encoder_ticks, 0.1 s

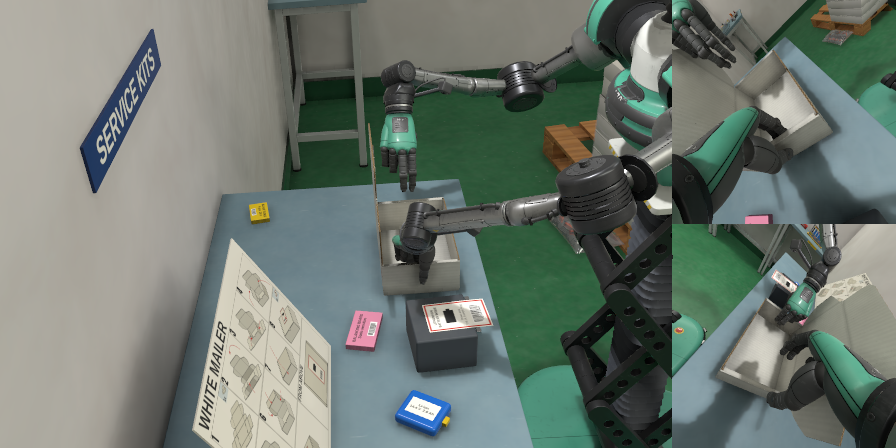R joints 43 26 -29 85 72 -91 -55, 502 -116 998, 1 1 -100, 6 100 1, 63, tips 15 8 125, 24 86 125, 6 86 126, -10 41 66, -21 39 60. L joints 84 38 -111 77 130 -45 -73, 492 106 894, 0 0 -100, -1 100 0, 3, tips 15 -39 123, 23 -57 124, 8 -58 123, -10 -44 55, -22 -42 50. Torso joints 354. Base. Camera 600 1316 1830, 4 -83 -55, -100 0 -7
2541,2341,1724,3014,2873,1012,1419,63,15,8,125,24,86,125,6,86,126,-10,41,66,-21,39,60,3005,2480,786,2924,3524,1537,1213,3,15,-39,123,23,-57,124,8,-58,123,-10,-44,55,-22,-42,50,354,0,0,2048

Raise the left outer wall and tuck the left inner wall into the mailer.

2541,2341,1724,3013,2873,1012,1418,63,15,7,125,24,86,125,6,86,125,-10,41,66,-21,39,60,3005,2480,786,2923,3523,1537,1213,0,16,-48,120,23,-53,123,7,-54,122,-10,-43,56,-22,-42,51,354,0,0,2048
